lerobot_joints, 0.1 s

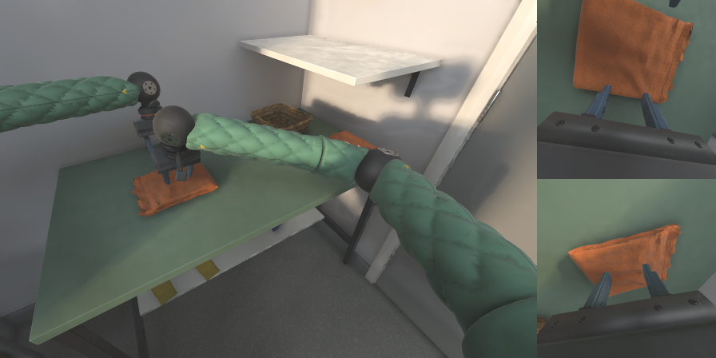R joints 77 5 -77 104 -119 88 56, 651 302 91, 27 30 -92, -62 78 7, 54. L joints 101 58 -104 96 -74 92 -104, 768 396 91, -21 -9 -97, -62 78 7, 53. Torso joints 519. Base. Head 3 39. Camera 148 10 509, 77 4 -64, 5 -100 0
{"right_j1.pos": 76.5, "right_j2.pos": 4.7, "right_j3.pos": -76.9, "right_j4.pos": 103.5, "right_j5.pos": -118.5, "right_j6.pos": 88.1, "right_j7.pos": 56.4, "right_grip.pos": 49, "left_j1.pos": 101.3, "left_j2.pos": 57.9, "left_j3.pos": -103.8, "left_j4.pos": 96.2, "left_j5.pos": -73.6, "left_j6.pos": 91.7, "left_j7.pos": -103.9, "left_grip.pos": 48, "t1.pos": 519.4, "forward.pos": 0.0, "left.pos": 0.0, "turn_left.pos": 0.0, "pan.pos": 2.9, "tilt.pos": 39.0}

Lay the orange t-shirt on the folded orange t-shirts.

{"right_j1.pos": 76.3, "right_j2.pos": 6.6, "right_j3.pos": -76.3, "right_j4.pos": 103.0, "right_j5.pos": -116.6, "right_j6.pos": 88.0, "right_j7.pos": 54.1, "right_grip.pos": 49, "left_j1.pos": 100.5, "left_j2.pos": 54.9, "left_j3.pos": -103.5, "left_j4.pos": 94.0, "left_j5.pos": -73.3, "left_j6.pos": 91.9, "left_j7.pos": -103.1, "left_grip.pos": 48, "t1.pos": 519.4, "forward.pos": 0.0, "left.pos": 0.1, "turn_left.pos": 0.0, "pan.pos": 2.9, "tilt.pos": 39.0}
